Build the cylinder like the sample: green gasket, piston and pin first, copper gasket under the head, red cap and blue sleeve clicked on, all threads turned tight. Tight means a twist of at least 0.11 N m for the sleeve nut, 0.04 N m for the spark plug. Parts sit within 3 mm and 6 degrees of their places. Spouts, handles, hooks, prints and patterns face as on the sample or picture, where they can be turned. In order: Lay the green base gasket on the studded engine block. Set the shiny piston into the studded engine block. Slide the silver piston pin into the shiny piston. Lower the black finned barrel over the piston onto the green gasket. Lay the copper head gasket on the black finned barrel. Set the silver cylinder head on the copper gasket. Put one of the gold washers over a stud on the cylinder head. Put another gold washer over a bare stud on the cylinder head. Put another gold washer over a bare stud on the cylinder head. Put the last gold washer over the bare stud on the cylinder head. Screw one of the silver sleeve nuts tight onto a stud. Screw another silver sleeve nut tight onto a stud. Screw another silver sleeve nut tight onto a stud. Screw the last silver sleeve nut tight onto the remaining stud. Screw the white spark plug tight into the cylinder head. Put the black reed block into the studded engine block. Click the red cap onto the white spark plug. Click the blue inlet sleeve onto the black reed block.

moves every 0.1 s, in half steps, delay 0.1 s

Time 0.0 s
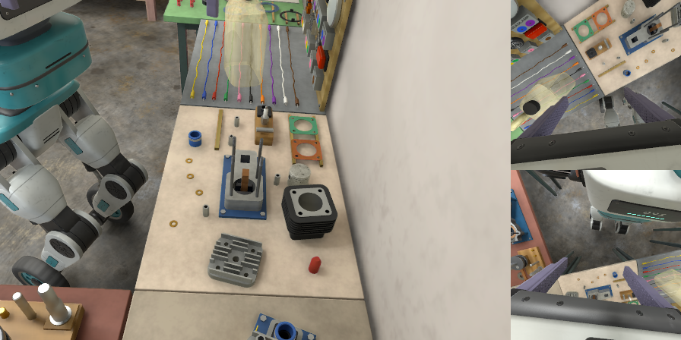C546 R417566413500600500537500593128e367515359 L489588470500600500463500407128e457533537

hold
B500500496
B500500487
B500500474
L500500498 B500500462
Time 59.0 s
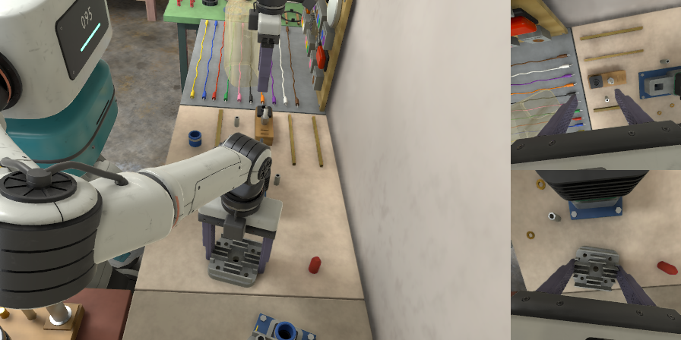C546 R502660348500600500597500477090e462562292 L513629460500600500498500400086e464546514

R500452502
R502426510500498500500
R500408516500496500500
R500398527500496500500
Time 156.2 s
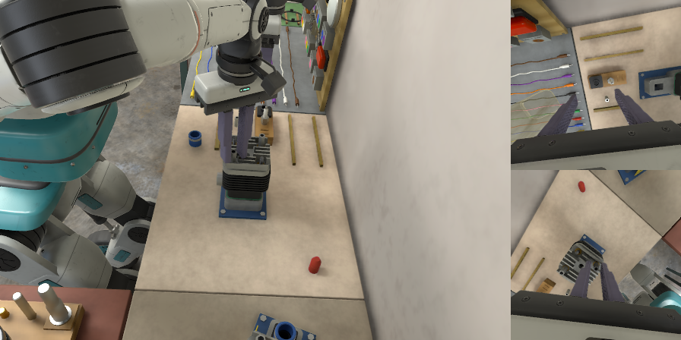C546 R498623382500600500418500443023e468537316 L513629460500600500498500400086e464546515

R500500500500402500500
R500500500500400500500
R500500500500400500500
R500500500500400500500e507518494
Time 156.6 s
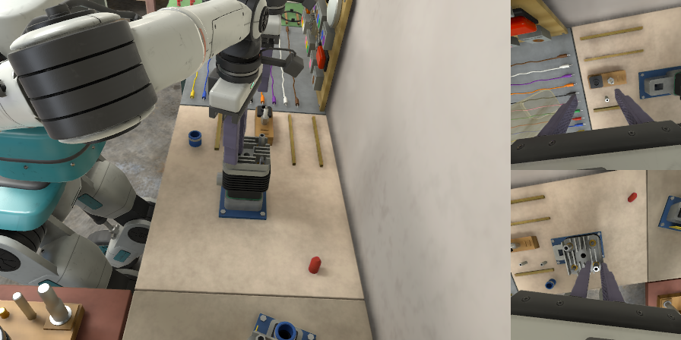C546 R498623382500600500480500402023e470542314 L513629460500600500498500400086e464546515

R500500500500400500500
R500500500500400500500
R500500500500402500500
R500500500500402500500e505514497
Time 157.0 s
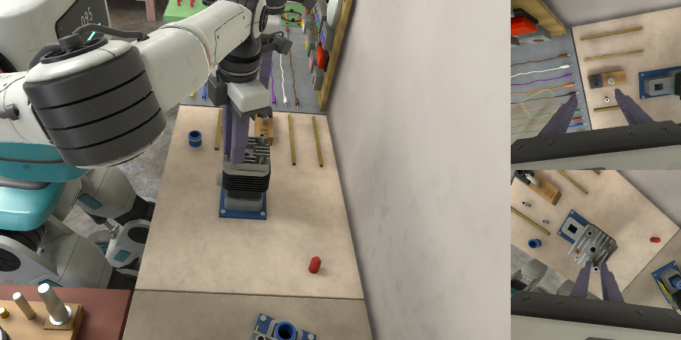C546 R498623382500600500554500416023e471547312 L513629460500600500498500400086e464546515

R500502500500400500500
R500500500500400500500
R500500500500400500500
R500500500500400500500
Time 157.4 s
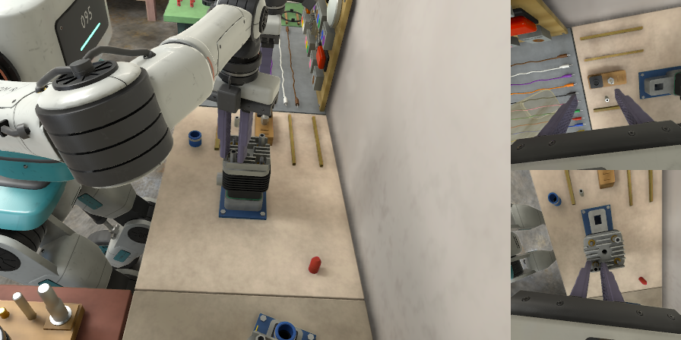C546 R498623382500600500597500477023e473551311 L513629460500600500498500400086e464546515

R500500500498400500500e504512501
R500500500498400500500
R500500500500402500500
R500500500500402502500e503514497
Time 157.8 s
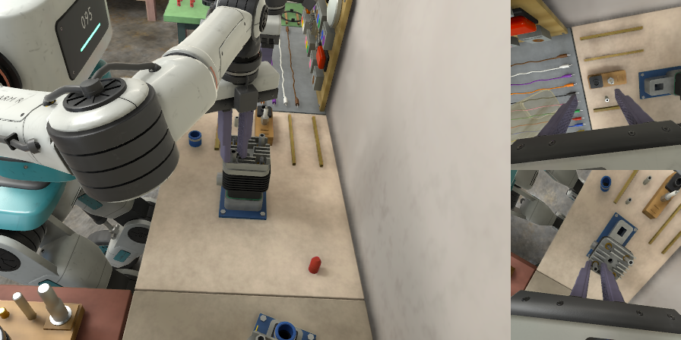C546 R498623382500600500586500551023e474554311 L513629460500600500498500400086e464546514

R500502500500400500500
R500500502500400500500
R500500500498400500500e504512501
R500500500500404500500
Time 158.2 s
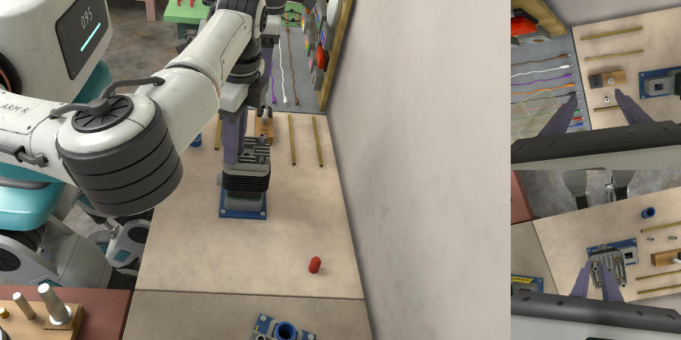C546 R498623382500600500526500596023e475558311 L513629460500600500498500400086e464546515

R500500500500420500500
R500500500500440500478
R500500500500466500500
R500500500500486500500
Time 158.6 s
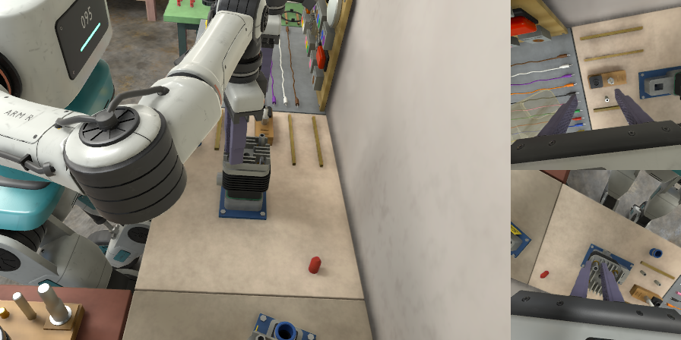C546 R498623382500600500466500594023e475560311 L513629460500600500498500400086e464546514

R500500500500498500500
R500500500500510500500e499490502
R498500500500550500500
R498500500500588500500
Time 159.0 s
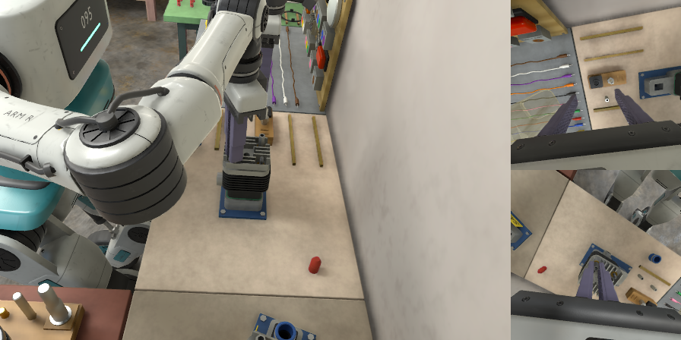C546 R498623382500600500463500593011e475560311 L513629460500600500498500400086e464546514

R498500500500604500500
R498500500500608500500e497484503
R499500502500608500500
R499500502500606500500
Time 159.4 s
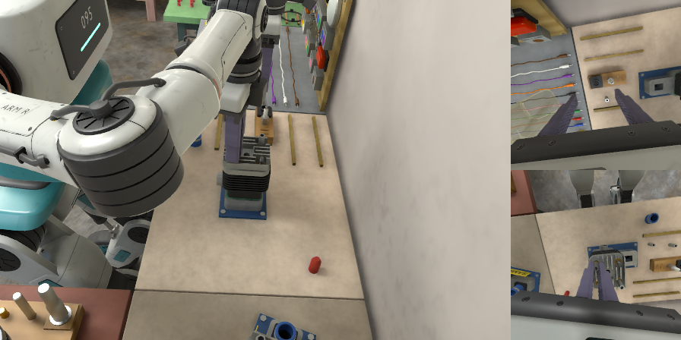C546 R498623382500600500536500593011e475557311 L513629460500600500498500400086e464546514

R499500502500606500500e497484503
R499500502500606500500
R499500502500608500500e495480503
R500500502500608500500
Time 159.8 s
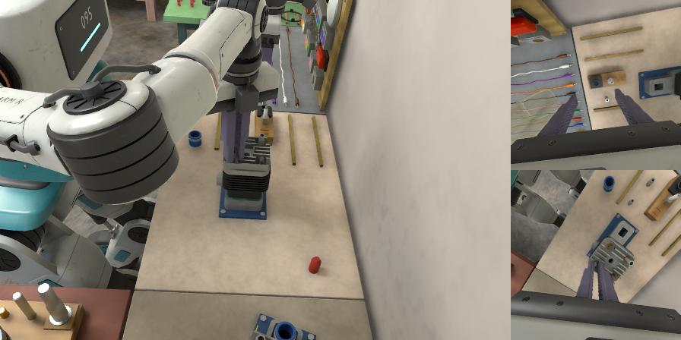C546 R498623382500600500593500537011e474554311 L513629460500600500498500400086e464546514

R501500504500606500500
R501500504500606500500e495480505
R501500504500608500500
R501500504500608498500
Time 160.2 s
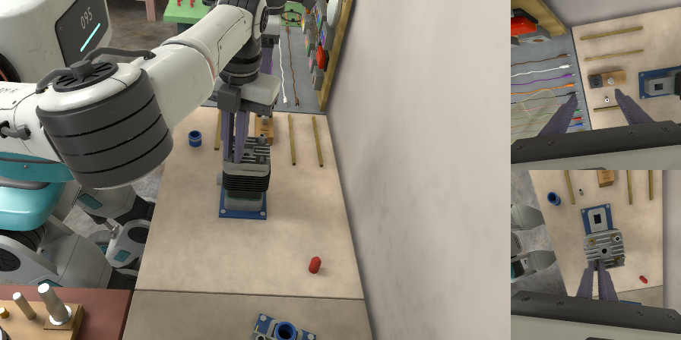C546 R498623382500600500590500457011e472549312 L513629460500600500498500400086e464546514

R502500501500606498500
R502500501500606498500e491476506
R502500501500608498500
R502500501500608498500
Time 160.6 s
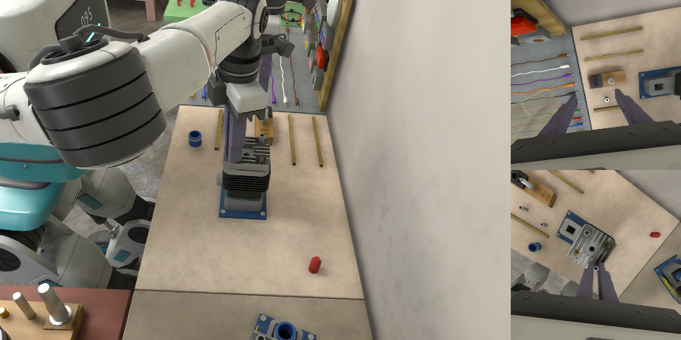C546 R498623382500600500529500404011e471545313 L513629460500600500498500400086e464546515

R502500501500606498500e492474508
R502500501500606498500
R502500501500608498500
R502500500500608498500e487472514
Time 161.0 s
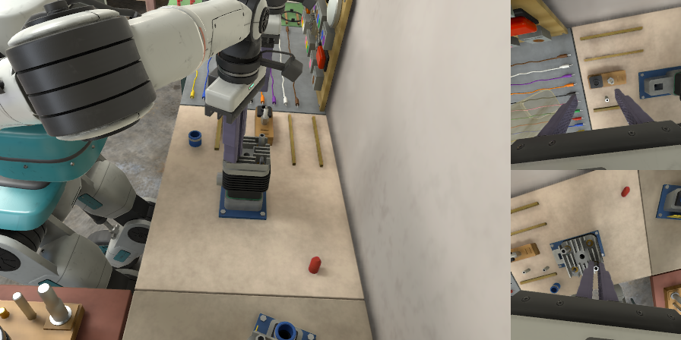C546 R498623382499600500450500414011e469540315 L513628460500600500498500400086e464546514

R502500500500606498500
R502500500500604498500
R502500500498586499500
R502500500498564500512
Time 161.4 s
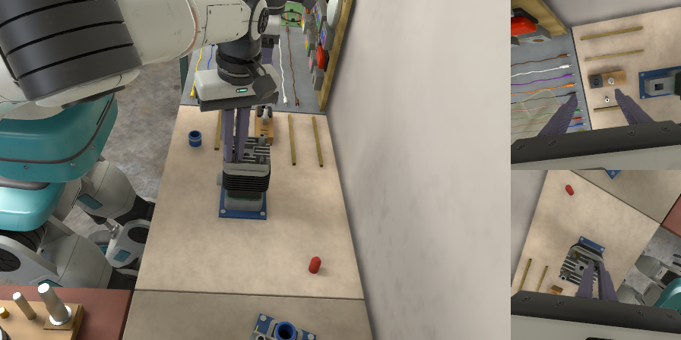C546 R498623382500600501402500478011e467534317 L513629460500600500498500400086e464546515

R502500500500538500500
R500500500500514500500
hold
R500500500500500500500
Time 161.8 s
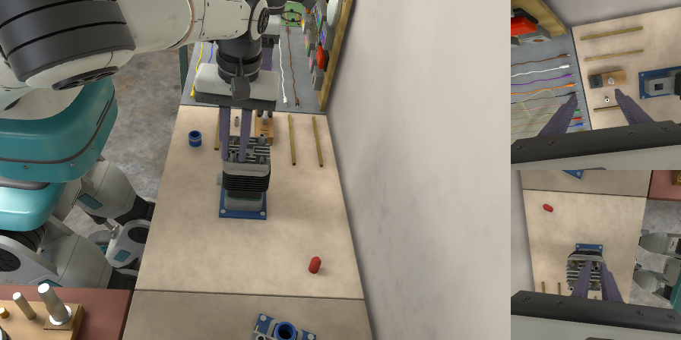C546 R498623382500600500400500510023e466532318 L513629460500600500498500400086e464546514

hold
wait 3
R500502498500456500500
R500502498500412500500
R500500500500400500500e510520491
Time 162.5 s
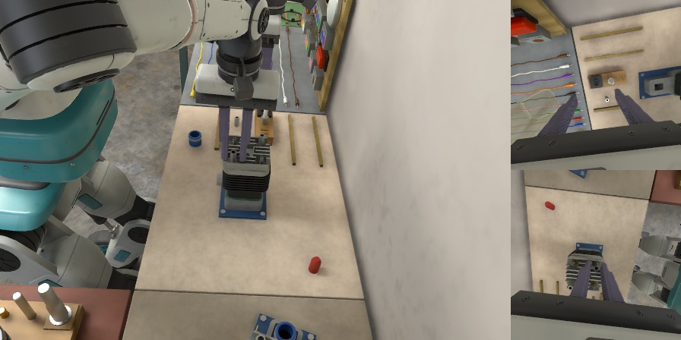C546 R498623382500600500400500496023e466533318 L513629460500600500498500400086e464546514

R500500502500398500500
R500500502500398498500
R500500500500398500500
R500500498500398500500
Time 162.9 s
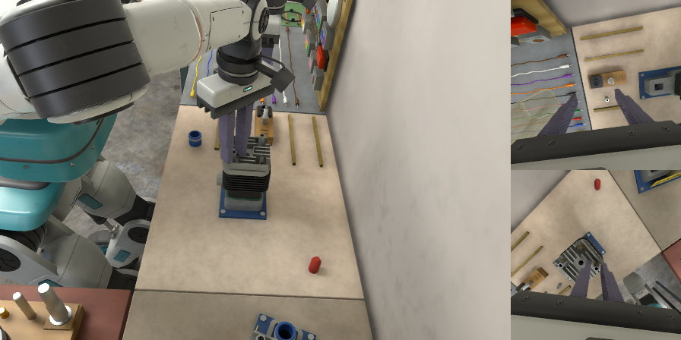C546 R498623382500600500432500427023e469539315 L513629460500600500498500400086e464546515

R500500500500398500500
R500500500500398500500e507516496
R500500500500398500500
R500500500500398500500
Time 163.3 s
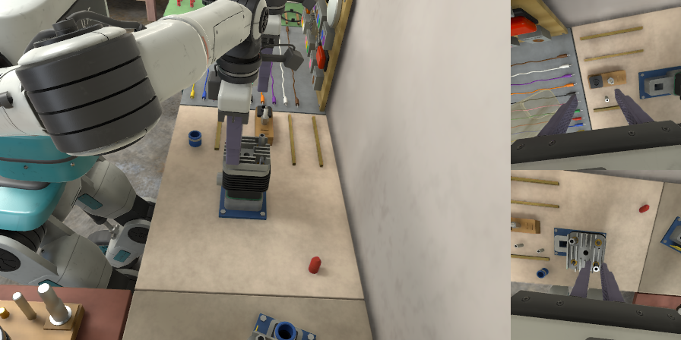C546 R498623382500600500504500400023e471544313 L513629460500600500498500400086e464546515

R500500500500398500500
R500500500500398500500
R500500500500398500500e505516497
R500500500500398500500
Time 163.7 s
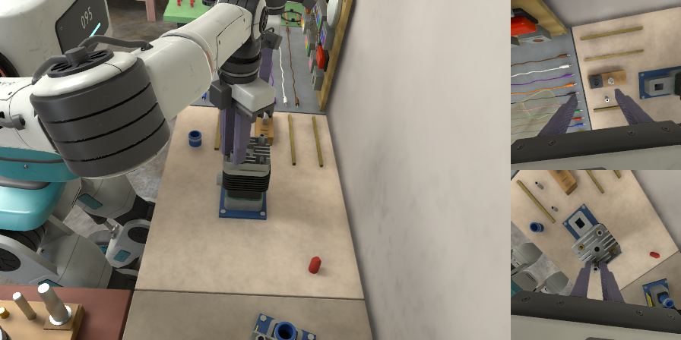C546 R498623382500600500574500433023e472549312 L513629460500600500498500400086e464546515

R500500500500398500500
R500500500500398500500
R500500500500398500500e504512501
R500500500498396500500
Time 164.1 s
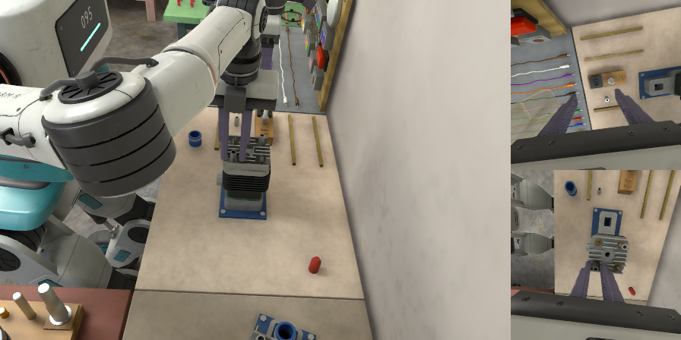C546 R498623382500600500600500505023e473553311 L513629460500600500498500400086e464546515

R500500500500400500500
R500502500500418500500
R500502500500440500478
R500500502500464500500
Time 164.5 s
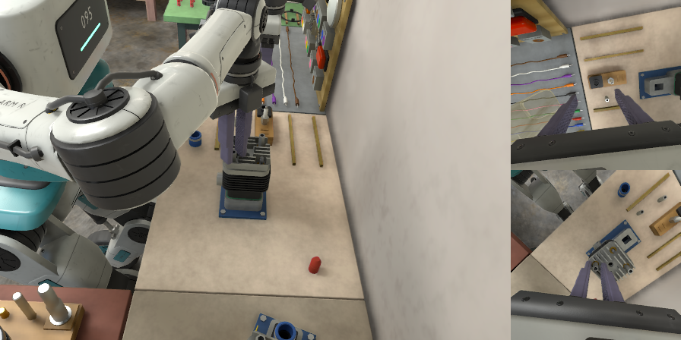C546 R498623382500600500571500570023e474556311 L513629460500600500498500400086e464546515

R500498500498486500500
hold
R500500502500510500500
R500500502500546500500e496488501
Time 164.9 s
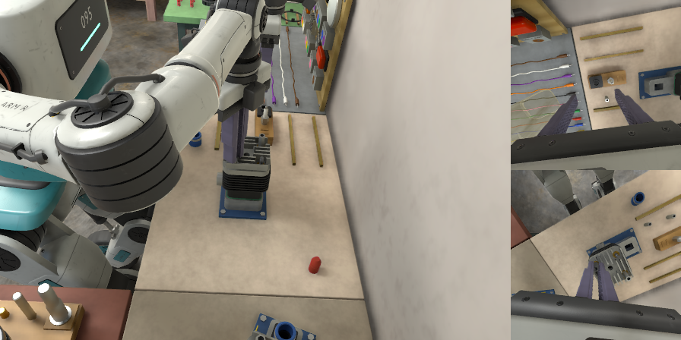C546 R498623382500600500559500581011e475557311 L513629460500600500498500400086e464546514

R500500502500582500500
R500500502502596500500
R500500502502598500500
R500500502500598500500e494480501
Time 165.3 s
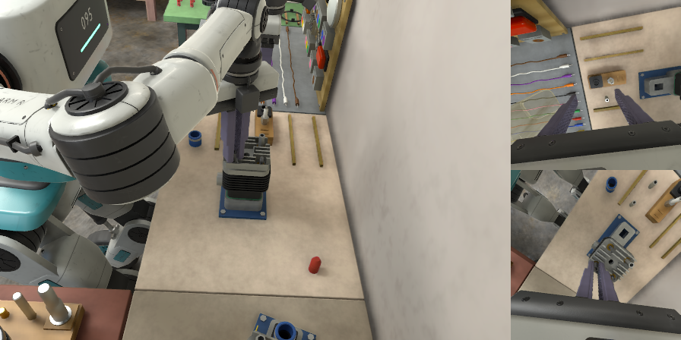C546 R498623382500600500591500541011e474554311 L513629460500600500498500400086e464546514

R500500502500600500500
R500500502500600500500
R500500502500600500500
R500500502500602498500e492478502
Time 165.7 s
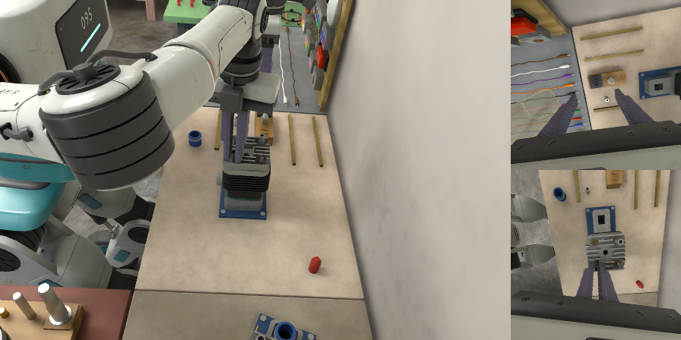C546 R498623382500600500595500468011e473551312 L513629460500600500498500400086e464546514

R500500500500602498500
R500500498500600500500
R498500500500596500500
R498500500500580500500
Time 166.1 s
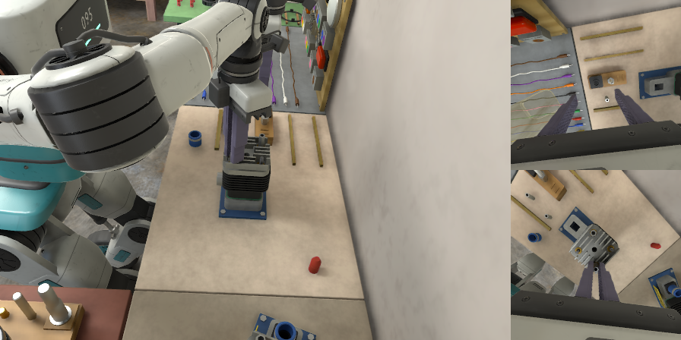C546 R498623382500600500546500411012e472547313 L513629460500600500498500400086e464546514

R498500500500560500500e495484503
R500500500500534500500
hold
hold
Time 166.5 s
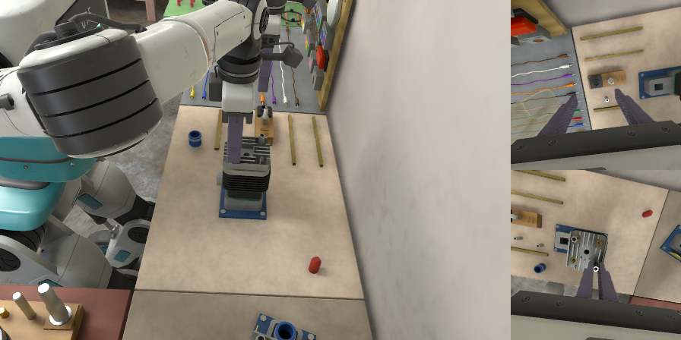C546 R498623382500600500503500400011e471544313 L513629460500600500498500400086e464546514

R500500502500534500500
R500500502500564500500
R498500500500562500500
R500500502500548498500
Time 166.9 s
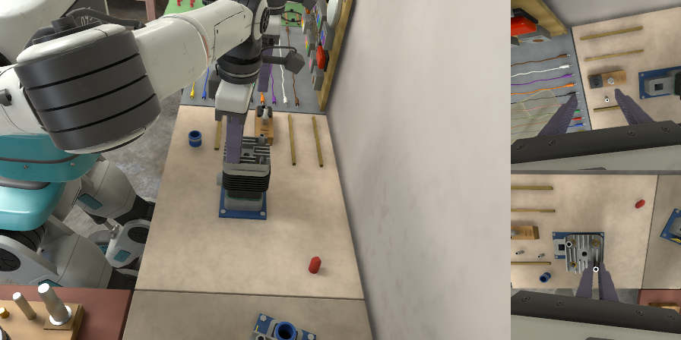C546 R498623382500600500479500402012e470543314 L513629460500600500498500400086e464546514

R500500502500526500500
R500500502500508500500
hold
hold
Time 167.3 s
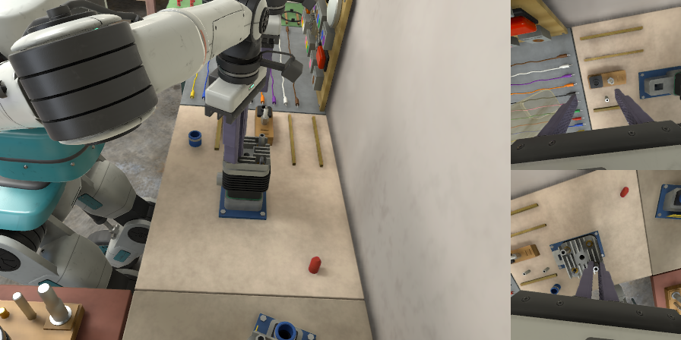C546 R498623382500600500457500409012e470541314 L513629460500600500498500400086e464546514

R500500502500500500510
hold
hold
hold
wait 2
